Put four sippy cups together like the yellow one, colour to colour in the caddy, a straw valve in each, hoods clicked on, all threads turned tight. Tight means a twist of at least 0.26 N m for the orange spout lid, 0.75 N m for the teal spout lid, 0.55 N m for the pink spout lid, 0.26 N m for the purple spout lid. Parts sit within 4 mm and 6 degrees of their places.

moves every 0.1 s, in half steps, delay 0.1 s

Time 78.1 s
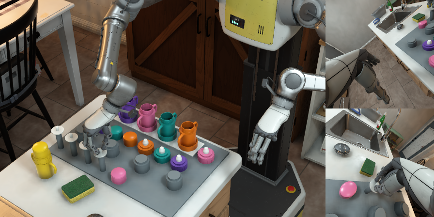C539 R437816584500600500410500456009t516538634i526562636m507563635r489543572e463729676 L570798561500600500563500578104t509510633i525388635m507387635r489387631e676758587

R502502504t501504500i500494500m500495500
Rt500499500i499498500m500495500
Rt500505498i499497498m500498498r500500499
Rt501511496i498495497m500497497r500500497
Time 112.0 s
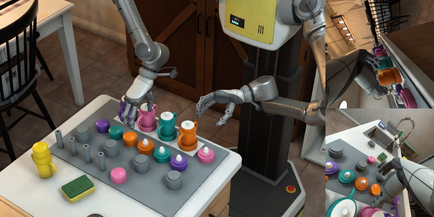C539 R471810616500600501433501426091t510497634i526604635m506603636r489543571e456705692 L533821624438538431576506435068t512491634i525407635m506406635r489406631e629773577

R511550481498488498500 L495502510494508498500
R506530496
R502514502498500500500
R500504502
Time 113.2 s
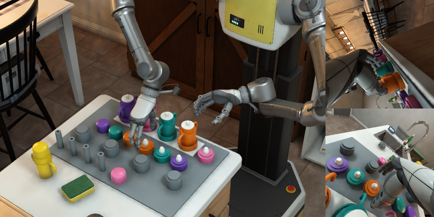C539 R475824608500600500444500417092t510497634i526605635m506605635r489543571e457715685 L530823629432533435569499428068t512491634i525407635m506406635r489406631e626773577

hold
R500512502t501503500i499497500m500497500 L496500498
R500526502498500500500t501507500i499493500m500494500 L492502493
R500540502t502509500i500490500m500491500 L483506485
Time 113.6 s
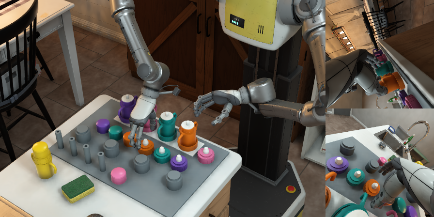C539 R475826608500600500444500417089t510499634i526603635m506603635r489543571e457716685 L530823628432533435569499428068t512491634i525407635m506406635r489406631e626773577

R500546504t502510500i500489500m500490500 L475510478
R502538504t502510500i500490500m500489500 L475510478500500502500
R502524502t502511500i500490500m500489500 L479508481e486490497
R500510502t502511500i500489500m500489500 L481510481
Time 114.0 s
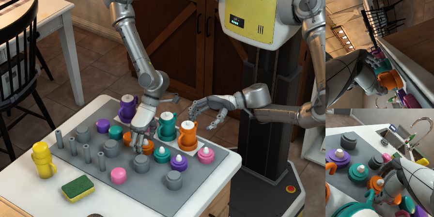C539 R475835608500600500444500417063t512511634i525589635m506590636r489543571e457723684 L525825623431532435569500428068t512491634i525407635m506406635r489406631e625772576

R500502504t501509500i500495500m500495500 L475512478
Rt500499500i500499500m500499500 L468512472
Rt501520497i499491498m500491497r500500499 L466514470
Rt504540489i498480496m500480494r500500497 L470514472
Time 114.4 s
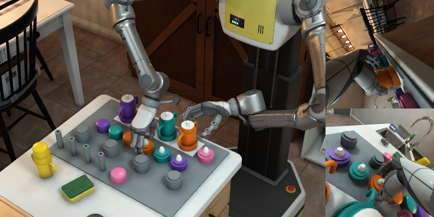C539 R475836608500600500444500417054t513515634i526585636m506585636r489543571e457724683 L519828617431532435569500428068t512491634i525407635m506406635r489406631e622770576

Rt506554479i497472493m499474490 L477510479e484494499
R502488502t506552479r500500497 L485504489
R502474502t507554478i497470492m499472490r500500497 L494500496
R500446502t506553478r500500497e502460506 L498498500
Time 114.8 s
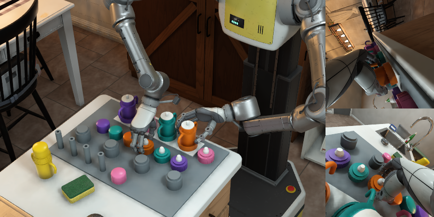C539 R475834608500600500444500417049t513519634i525584635m505583635r489544567e457724683 L514830613431532435569500428068t512491634i525407635m506406635r489406631e620770576

R502422504t505548482i498472493m501474492r500500497e503442512
R508406503500496500500t504542486i498476495m501478493r500501497e503432518
R516402505500488500500t502535490i498481496m501482495r500501497e504430524
R549412507502466500500t501527494i498485497m500486496r500501497
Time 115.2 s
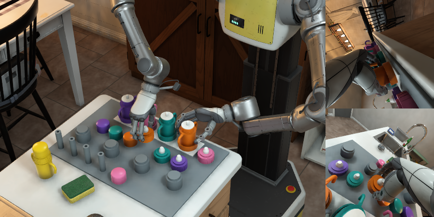C539 R476818608500600499446499416049t513518634i526583635m507583635r489544563e457712687 L514830613431532435569500427068t512491634i525407635m506406635r489406631e620769576

R583426511502442500500t500518497i499489499m500490498r500501497
R609448515500422500500t500513498i499492499m500493498
R621468516500412498500t500515498m500492498r500502499
R613486515502418498500t501524495i498488498m500489497
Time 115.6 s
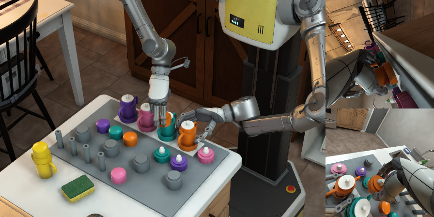C539 R494804610499600500489499401051t513516634i526583635m507583635r489545560e459699691 L514830613431532435569500427068t512491634i525407635m506406635r489406631e620770576

R597498512502432498500t503538490i498481496m499482495r500500501
R567514508500452498500t506554479i497472493m499474491e522502469
R538528506498472498500t507555477i497471492m499473490
R518532507500488498500t507555477i496470492m499472490r499501500
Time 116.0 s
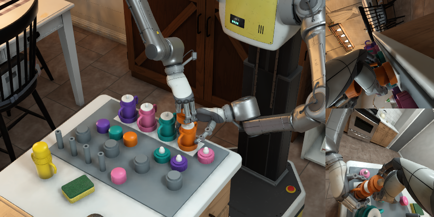C539 R511804611499600500533500405049t513517634i527582635m506582635r489546561e465694686 L514830613431532435569500428068t512491634i525407635m506406635r489406631e620769576

R506528508500496498500t506551480i496472492m500474491
R502516506t504545485i497475494m500477493r500501499
Rt503537489i498479495m500481494
Rt502529493i498484497m500485496r500500499
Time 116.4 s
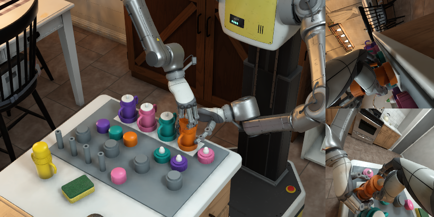C539 R513809612500600500536500407049t513518634i526583635m507582635r489547561e465698683 L514830613431532435569500427068t512491634i525407635m506406635r489406631e620769576

Rt501521496i498488498m500489497r500500499
Rt500514498i498491499m500492498
Rt500512499i498492499m500494499
R502500506t501518497i499490498m500492498r500500501
R502502506t502531493i498485497m500486496r500499502
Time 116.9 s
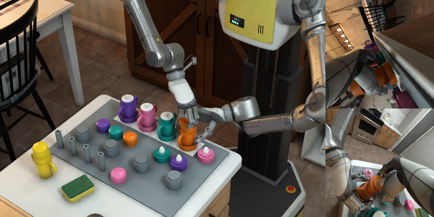C539 R513809612500600500536500407051t513515634i526582636m506582636r489547559e465698683 L514830613431532435569500427068t512491634i525407635m506406635r489406631e620769576

Rt505547485i498477495m500478493
Rt507556477i497471492m499473490
Rt507556477i497470492m499473490
Rt506553479i496471492m499474490r500501499
Rt505546485i496475494m500477493 Lt501497500i500503500m500503500r500504500
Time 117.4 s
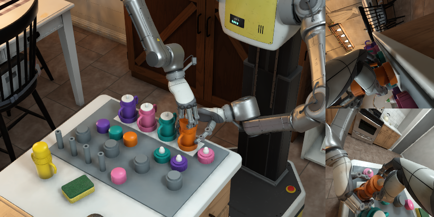C539 R513809612500600500536500407049t513518634i527582636m506582635r489546561e465698683 L514830613431532435569500427068t512491634i525407635m506406635r489406631e620769576

R502504504t503538489i497479495m500481494 Lt501493500i500507500m500507500r500507500
R504508504t502530493i498483497m500485496r500500499 Lt502490500i500510500m500510500r500510500
R504510504t501522496i498488498m500490498 Lt502489500i500511500m500511500r500510500
R502510504t501515498i498491499m501493499 Lt501495500i500511500m500511500r500511500
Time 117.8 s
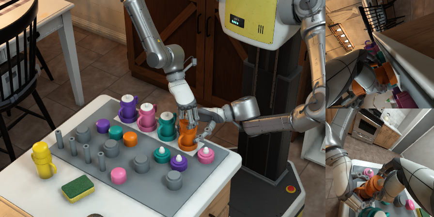C539 R513811612500600500536500407050t513517634i526583636m506582636r489547560e465699683 L514830613431532435569500428054t513485634i525415635m506415635r489414631e620769576

R502510504t501512499i498493499m501494499 Lt500492499i500504499m500502499r500501500
R502510504t501515498i499492499r500500501 Lt503468493i499514497m500506498r500504499
R502512504t502526495i498487498m500488497r500499502 Lt506449482i498524493m500511496r500507498
R502512504t504542488i498479495m499481494 Lt507445478i497529491m500515495
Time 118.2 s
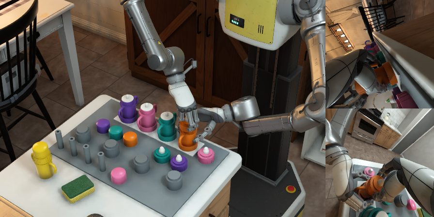C539 R513813611500600500536500407051t513516634i526583636m507582636r489547560e464702682 L514830613431532435569500428051t513484634i525417635m506417635r489417631e620769576

R502512506t507555478i497471492m499473490e503508492 Lt507445477i497533490m499518495
R500508506t507554478 Lt507445477
R502500504t506552480m499475491r500501499 Lt507445477
R502498504t505548483i496474493m499477492 L500498502t507445477m500518495
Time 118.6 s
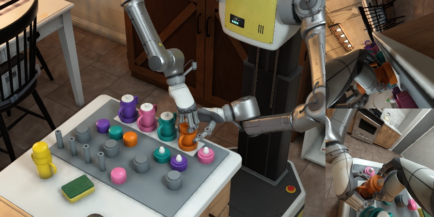C539 R513814612500600500536500407049t513518634i527582635m507582636r489546561e464703681 L514830613431532435569500428049t513483634i524417635m506417635r489417631e620769576

R502500504t505548483 Lt507445477
Rt505548482 Lt507445477
Rt505548483 Lt507445477
Rt505548483 Lt507445477
Rt505546485i497475494 Lt507445477
R502502506500514500500t502523495i499488498m500489497 Lt507445477
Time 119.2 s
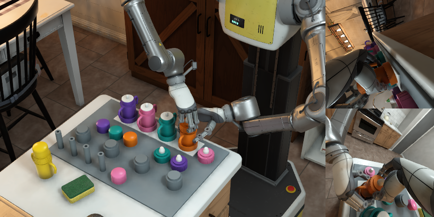C539 R513814611500600500536500407049t513517634i526583635m506582636r489547560e465702681 L514830613431532435569500427049t513483634i524417635m506417635r489417631e620769576

R502502506500538500500t500500499i501500500m500499500 Lt507445477
R498502506500566500500t500499500i500501500m500501500 Lt507445477
R498502504500590500500 Lt506445477
R500500504500604500500t501510500i499496500m501496499r500497511 Lt506445477
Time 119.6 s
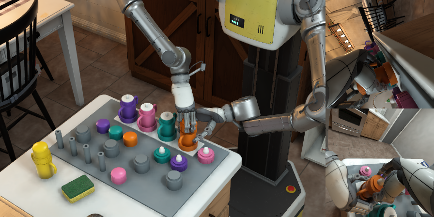C539 R513814612500600500502500400054t513515634i526585636m506584636r489547560e459711684 L514830613431532435569500427049t513483634i524417635m507417635r489417631e620769576

R502498504500608502500t503529494i498487498m501487496r500497508 Lt506445477
R502498504500608502500t505546485i498477495m500477492r500499504 Lt506445477
R502500504500608502500t507556476i497470492m499471489r500500497 Lt506445477
R500498504500608504500t507553478m499472490 Lt506445477
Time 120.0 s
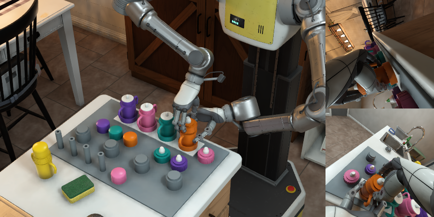C539 R513814612502600500430501429049t513519634i527584635m507583635r489544568e465721674 L514830613431532435569500427049t513483634i524417635m506417635r489417631e620769576

R500498506502608504500t506550481i496473493m499474491r500501497 Lt506445477
R500498506502608502500t504543485i497478495m500479493r500501497 Lt506445477
R500498506500608502500t503535490i498482497m500483495r500501497 Lt506445477
R500498504500606502500t502527494i498487498m500488497r500501497 Lt506445477
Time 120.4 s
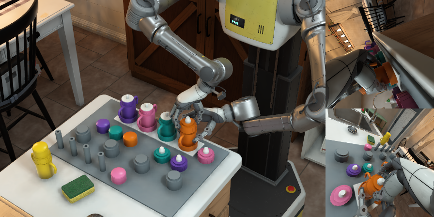C539 R513814612501600500400501502049t513518634i526584635m506583635r489545563e476730663 L514830613431532435569500427049t513482634i524417635m506417635r489417631e620769576

R500498504500606500500t501519497i498491499m500492498r500501497 Lt506445477
R500498504500606500500t501514498i499494499m500494499 Lt506445477
R500498504500604500500t501512498i499495499m500496499r500501499 Lt506445477
R500498504500604500500t501511498 Lt506445477
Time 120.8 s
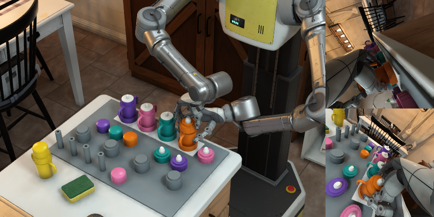C539 R513814612500600500431500572051t513517634i526584635m506583636r489546560e483741659 L514830613431532435569500427049t513482634i524417635m506417635r489417631e620769576

R500498504500606500500t501519497i499492499m500492498r500500501 Lt506445477
R500498504500606500500t503531493i498486498m500487496r500499502 Lt506445477
R498498504500606498500t505547484i498478495m500479493 Lt506445477
R498498504498606498500t506553480i497475494m500476492 Lt506445477
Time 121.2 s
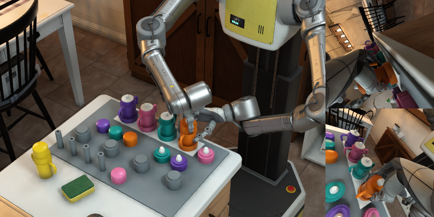C539 R514814612499600500503500600050t513517634i526583635m506582635r489546561e483751660 L514830613431532435569500427049t513482634i524417635m506417635r489417631e620769576

R498498504498606500500t506551481i497476494m500478492r500501499 Lt506445477
R498496504498608500500t505547484i497479495m499480493 Lt506445477
R498496504498608498500t504539489i498483497m499484495 Lt506445477
R498496504498608496500t503531493i498487498m500488497r500500499 Lt506445477
